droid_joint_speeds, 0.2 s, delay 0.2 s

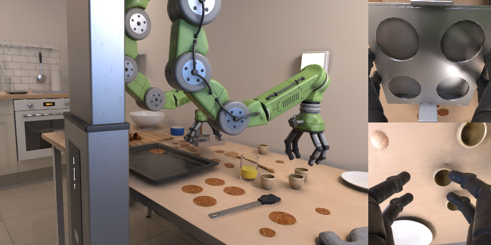R joints 15 -3 38 83 108 162 3, 472 -301 120, 0 1 -100, 0 100 1, 53, tips 18 -34 146, 18 34 147, -18 34 147, -18 -34 147. L joints 5 -16 54 68 48 -132 36, 472 231 70, 1 1 -100, -99 13 -1, 126, tips 18 78 143, 18 -79 143, -18 -79 143, -18 78 143. Torso joints 723. Base. Camera -341 -807 372, 55 82 -17, 83 -55 3

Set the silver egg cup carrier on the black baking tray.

[0.00, 0.01, -0.03, 0.01, 0.02, -0.02, 0.02, 0.58, 0.000, 0.000, 0.000, 0.000, 0.000, 0.000, 0.000, 0.000, 0.000, 0.000, 0.000, 0.000, -0.75, -0.57, 0.16, 0.42, 0.01, -0.06, 0.55, 0.00, 0.000, -0.006, 0.000, 0.000, 0.000, 0.000, 0.000, 0.000, 0.000, 0.000, 0.005, -0.003, 0.003, 0.000, 0.000, 0.00]
